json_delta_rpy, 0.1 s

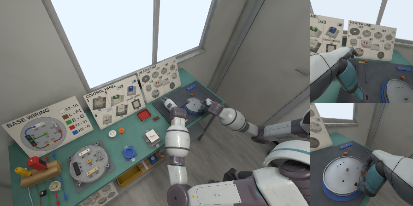R 597 -99 53, 34 10 -94, 36 -93 3, 2, tips 24 41 133, 27 72 135, 9 55 79. L 712 123 129, 16 -62 -77, -97 -25 0, 119, tips 21 41 132, 30 -157 133, 6 -158 134. Base. Camera 242 690 1034, 49 -39 -78, -58 -81 3

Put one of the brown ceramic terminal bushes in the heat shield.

{"right": {"thumb": {"thumb_x": -1.0, "thumb_y": -1.2, "thumb_z": 0.2}, "index": {"index_x": -0.1, "index_y": 2.0, "index_z": 0.1}}}
